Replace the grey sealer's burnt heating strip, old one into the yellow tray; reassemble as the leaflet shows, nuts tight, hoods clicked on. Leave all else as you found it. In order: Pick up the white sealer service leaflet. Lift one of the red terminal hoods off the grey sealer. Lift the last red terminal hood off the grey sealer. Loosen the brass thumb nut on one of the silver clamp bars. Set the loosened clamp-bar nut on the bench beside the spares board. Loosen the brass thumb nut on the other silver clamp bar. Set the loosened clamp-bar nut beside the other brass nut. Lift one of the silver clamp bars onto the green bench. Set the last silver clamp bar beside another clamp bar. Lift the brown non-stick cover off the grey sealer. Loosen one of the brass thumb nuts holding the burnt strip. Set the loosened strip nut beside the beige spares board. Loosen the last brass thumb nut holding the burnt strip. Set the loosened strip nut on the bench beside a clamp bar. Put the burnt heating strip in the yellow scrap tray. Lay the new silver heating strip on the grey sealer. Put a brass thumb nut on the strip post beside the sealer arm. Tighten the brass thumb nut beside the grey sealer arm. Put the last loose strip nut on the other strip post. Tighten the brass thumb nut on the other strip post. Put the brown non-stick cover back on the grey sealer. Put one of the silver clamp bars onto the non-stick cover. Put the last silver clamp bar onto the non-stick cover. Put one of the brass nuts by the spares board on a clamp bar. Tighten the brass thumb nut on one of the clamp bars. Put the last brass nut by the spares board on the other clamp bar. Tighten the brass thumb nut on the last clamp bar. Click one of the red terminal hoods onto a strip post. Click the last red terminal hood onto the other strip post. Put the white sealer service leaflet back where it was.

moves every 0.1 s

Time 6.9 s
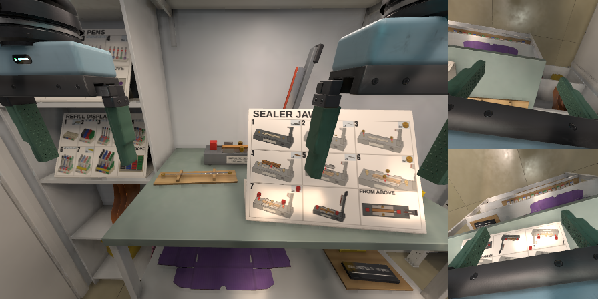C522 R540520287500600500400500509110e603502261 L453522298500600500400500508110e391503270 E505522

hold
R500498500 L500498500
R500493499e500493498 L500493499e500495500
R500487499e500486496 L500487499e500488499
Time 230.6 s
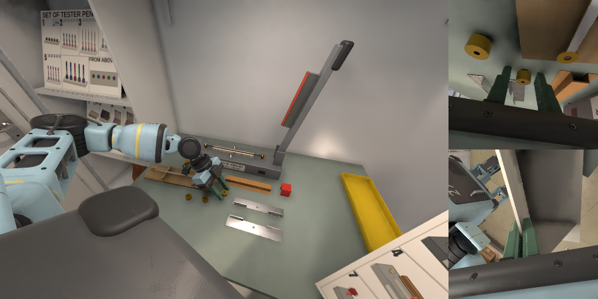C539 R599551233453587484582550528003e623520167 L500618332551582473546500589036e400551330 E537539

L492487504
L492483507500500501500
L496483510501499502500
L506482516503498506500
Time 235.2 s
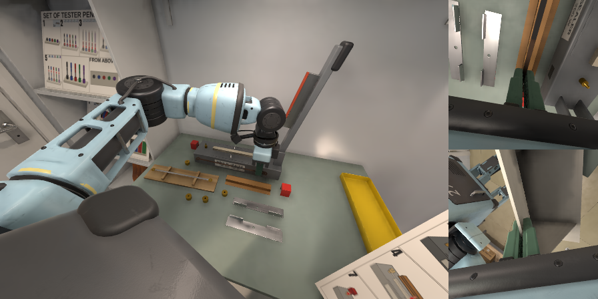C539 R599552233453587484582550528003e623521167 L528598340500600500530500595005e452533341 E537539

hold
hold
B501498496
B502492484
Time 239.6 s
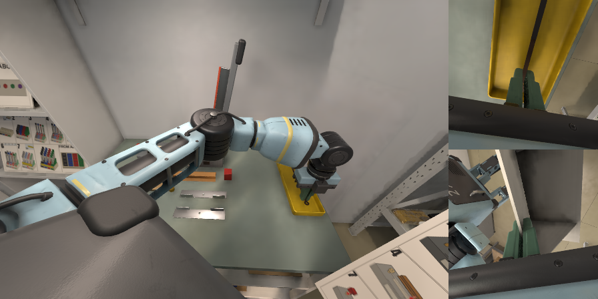C539 R599552233453587484582550528003e623521167 L568616327500600500600500495005e492547326 E537539

L500514500
L500511499
L500506500
hold
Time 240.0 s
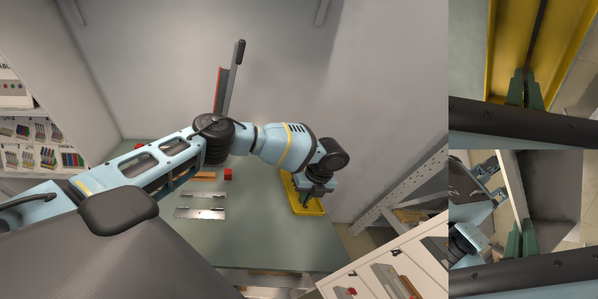C539 R599552233453587484582550528003e623521167 L568620327500600500600500495005e493550325 E537539

hold
hold
hold
hold
L499501501
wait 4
L500500500500500500513
hold
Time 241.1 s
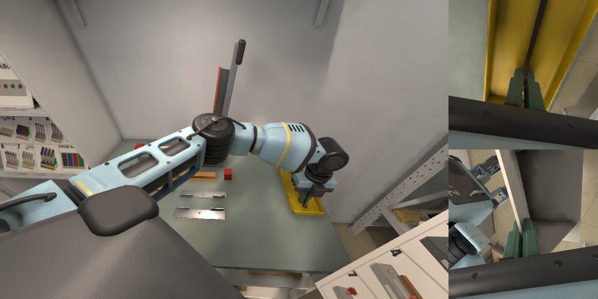C539 R599552233453587484582550528003e623521167 L568620327500600500600500495011e493550325 E537539

hold
hold
L500499500
L500492500
L499483500
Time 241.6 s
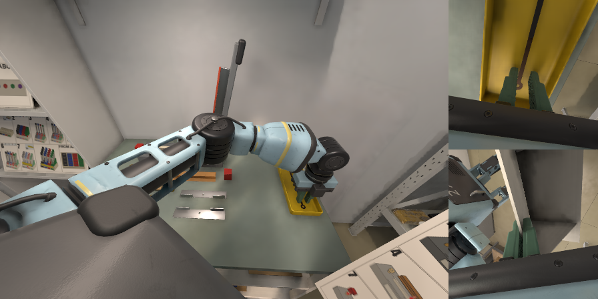C539 R599552233453587484582550528003e623521167 L568618327500600500600500495018e492549325 E537539

L497480500500499500500
L492482501500497500500e490487507
L479486503500492500500e479486514
L466489506500487500500e467488520
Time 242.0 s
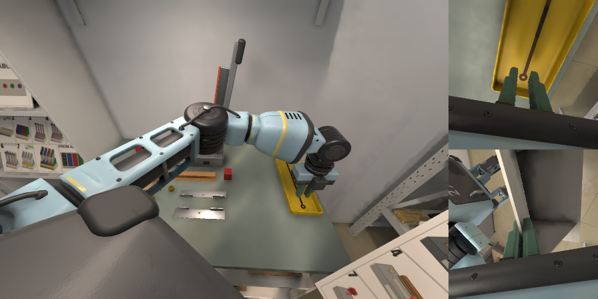C539 R599552233453587484582550528003e622521167 L564611328500600500600500501018e487544329 E537539

L457491508499484500500e459490522
L453494509499483500503e455492521
L452495508499483501500e453494518
L452496508499483501500e454494514
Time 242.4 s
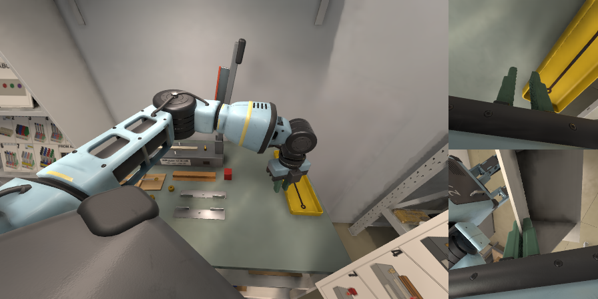C539 R599551233453587484582550528003e623521167 L544607331501600500597499526021e468540338 E537539

L452498508500482501500
L451498509500482500500
L451499508499482500500
L451499508499482501500
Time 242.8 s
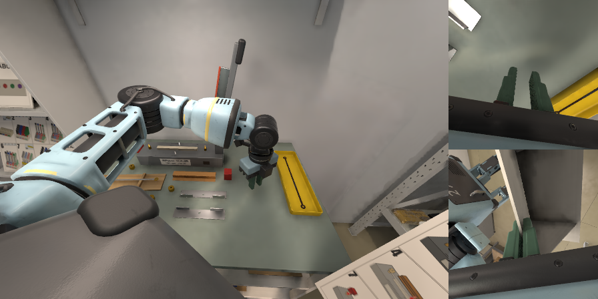C539 R599552233453587484582550528003e623521167 L523607334501600500586499551021e447539342 E537539

L452499508500483501500e454497499
L452499509500483501500e452497496
L451500508499483500500e453501493
L451500508499482500500e453503490
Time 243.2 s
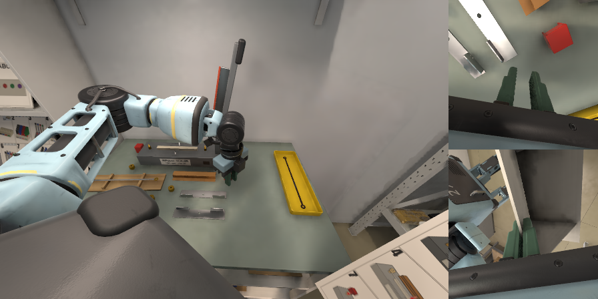C539 R599551233453587484582550528003e622520167 L502606338501600500570499571021e426538340 E537539

L451501508500482501500e453503487
L452499509500483501500e453503483
L451501509500483500500e455505480
L452502508500483500500
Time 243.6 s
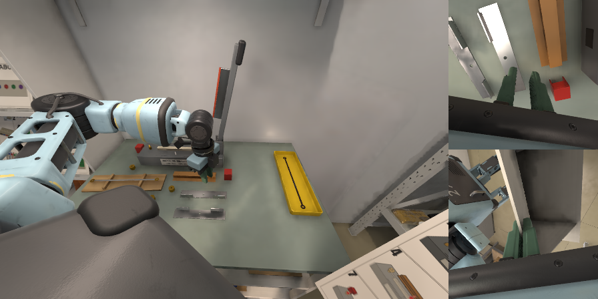C539 R599552233453587484582550528003e623521167 L481607341501600500549500587021e405540333 E537539

L452501508500482501500
L452499509500482501500
L451501508499483500500
L451502508499483500500
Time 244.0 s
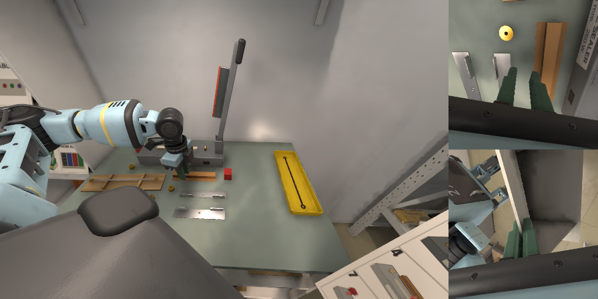C539 R599551233453587484582550528003e623520167 L460606344501600500524500597021e387544320 E537539

L454501508500483500500
L457501507500484501500
L465501506500487501500
L476500504500492500500
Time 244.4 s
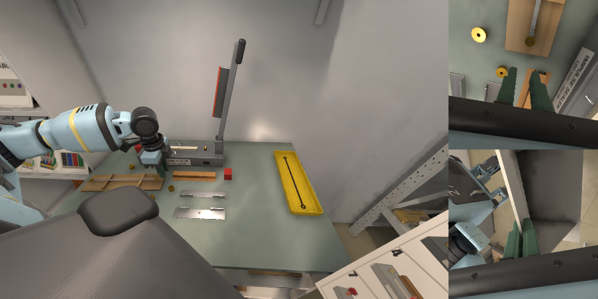C539 R599551233453587484582550528003e623521167 L442607347500600500501500600021e376546308 E537539

L488500502500496500500
hold
hold
L500500500
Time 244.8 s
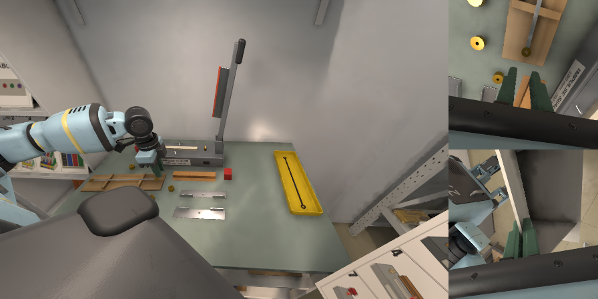C539 R599551233453587484582550528003e623520167 L439607348500600500497500600021e374547306 E537539

hold
L493502500
L482505500
L474511499500501500500e489506480
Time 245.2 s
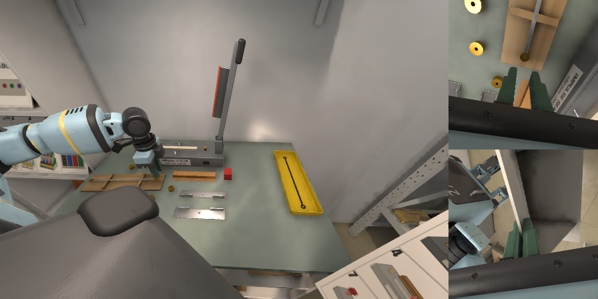C539 R599551233453587484582550528003e622520167 L435608348500600500497500600021e372547303 E537539

L473517499e490506480
L480520500e493505486
L491518500
L498513500
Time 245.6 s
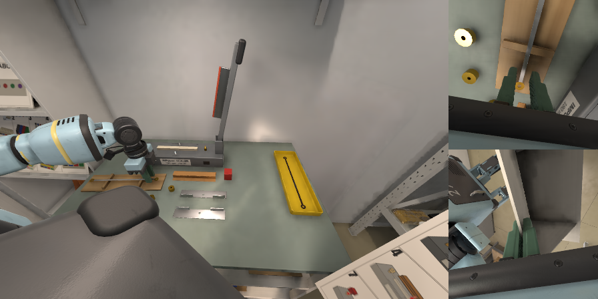C539 R599552233453587484582550528003e623521167 L427615347501600499498501600021e370549298 E537539

L500505500
hold
hold
L500500500501500500479
